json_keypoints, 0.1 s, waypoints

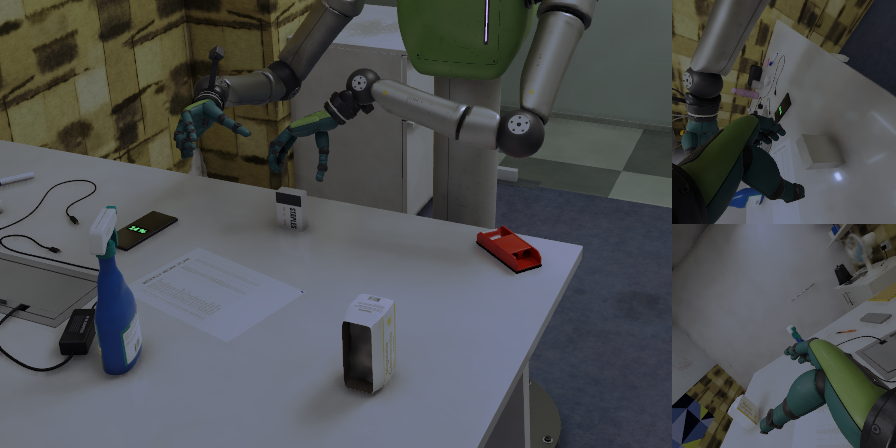R 549 -344 277, 53 83 -19, 85 -51 15, 96, tips 15 -12 123, 21 106 124, 4 106 125, -13 107 122, -28 104 102. L 357 -269 130, 50 -8 -86, 3 100 -8, 81, tips 15 1 124, 21 -95 125, 4 -94 125, -12 -95 122, -28 -96 107. Camera 2075 488 984, -82 -33 -46, -35 94 -4
{"right": {"points": [485.4, -443.1, 299.9, 499.7, -314.4, 268.5, 598.1, -373.4, 285.8], "thumb": [14.9, -12.0, 123.1], "index": [21.1, 105.6, 124.2], "middle": [3.9, 106.3, 125.3], "ring": [-12.6, 106.7, 121.6], "little": [-28.1, 104.4, 102.2]}, "left": {"points": [296.8, -258.9, 233.8, 358.7, -218.6, 126.7, 355.4, -318.8, 134.3], "thumb": [15.1, 0.8, 124.3], "index": [21.1, -95.0, 125.4], "middle": [4.1, -94.5, 125.3], "ring": [-12.5, -95.4, 121.5], "little": [-27.9, -95.9, 106.6]}}

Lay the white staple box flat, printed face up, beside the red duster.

{"right": {"points": [485.1, -442.5, 299.6, 499.4, -313.7, 268.3, 597.8, -372.7, 285.6]}, "left": {"points": [290.6, -272.0, 227.4, 355.8, -229.5, 123.1, 349.2, -330.1, 126.7], "thumb": [15.2, 1.2, 124.7], "index": [21.0, -94.8, 124.9], "middle": [4.1, -94.3, 125.3], "ring": [-12.5, -95.2, 121.6], "little": [-28.2, -95.9, 106.7]}}
